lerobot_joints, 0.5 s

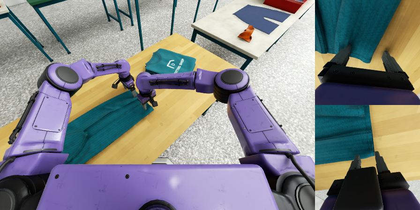R joints 88 3 70 77 -63 -83 55, 480 59 863, 0 0 -100, 67 -74 0, 45. L joints 96 13 36 55 -27 -64 -8, 615 190 819, -4 -4 -100, 74 67 -5, 92. Torso joints 788. Base. Head 0 60. Camera 117 0 1487, 50 0 -87, 0 -100 0
{"right_j1.pos": 88.5, "right_j2.pos": 3.0, "right_j3.pos": 69.7, "right_j4.pos": 76.6, "right_j5.pos": -62.9, "right_j6.pos": -82.7, "right_j7.pos": 54.6, "right_grip.pos": 47, "left_j1.pos": 95.9, "left_j2.pos": 12.9, "left_j3.pos": 35.5, "left_j4.pos": 54.7, "left_j5.pos": -26.9, "left_j6.pos": -64.2, "left_j7.pos": -8.1, "left_grip.pos": 98, "t1.pos": 788.3, "forward.pos": 0.0, "left.pos": 0.0, "turn_left.pos": 0.0, "pan.pos": 0.0, "tilt.pos": 60.0}

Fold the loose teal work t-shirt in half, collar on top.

{"right_j1.pos": 88.5, "right_j2.pos": 3.0, "right_j3.pos": 69.7, "right_j4.pos": 76.6, "right_j5.pos": -62.9, "right_j6.pos": -82.7, "right_j7.pos": 54.6, "right_grip.pos": 47, "left_j1.pos": 93.9, "left_j2.pos": 12.6, "left_j3.pos": 36.3, "left_j4.pos": 49.9, "left_j5.pos": -25.5, "left_j6.pos": -66.6, "left_j7.pos": -10.0, "left_grip.pos": 98, "t1.pos": 788.3, "forward.pos": 0.0, "left.pos": 0.0, "turn_left.pos": 0.0, "pan.pos": 0.0, "tilt.pos": 60.0}
